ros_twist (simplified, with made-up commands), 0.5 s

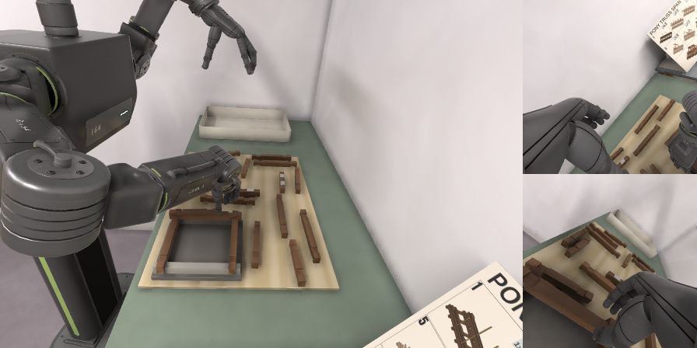R 411 -42 94, -3 2 -100, -6 100 2, 26, tips 12 20 105, 18 59 106, 3 59 105, -10 60 102, -23 61 92. L 411 17 428, 0 0 -100, -100 0 0, 81, tips 13 10 103, 18 -89 104, 3 -90 105, -11 -90 102, -24 -88 86. Base. Camera 557 -619 556, -7 85 -52, 99 13 8

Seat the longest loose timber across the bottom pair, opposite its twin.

right_twist: {linear: {x: 0.186, y: 0.018, z: -0.002}, angular: {x: -0.02, y: 0.00, z: -1.10}}
right_gripper: {position: 0.027}
right_thumb: {thumb_x: 0.000, thumb_y: 0.000, thumb_z: 0.000}
right_index: {index_x: 0.000, index_y: 0.000, index_z: 0.000}
right_middle: {middle_x: 0.000, middle_y: 0.000, middle_z: 0.000}
right_ring: {ring_x: 0.000, ring_y: 0.000, ring_z: 0.000}
right_little: {little_x: 0.000, little_y: 0.000, little_z: 0.000}
left_twist: {linear: {x: 0.000, y: 0.000, z: 0.000}, angular: {x: 0.00, y: 0.00, z: 0.00}}
left_gripper: {position: 0.081}
left_thumb: {thumb_x: 0.000, thumb_y: 0.000, thumb_z: 0.000}
left_index: {index_x: 0.000, index_y: 0.000, index_z: 0.000}
left_middle: {middle_x: 0.000, middle_y: 0.000, middle_z: 0.000}
left_ring: {ring_x: 0.000, ring_y: 0.000, ring_z: 0.000}
left_little: {little_x: 0.000, little_y: 0.000, little_z: 0.000}
cmd_vel: {linear: {x: 0.000, y: 0.000}, angular: {z: 0.000}}
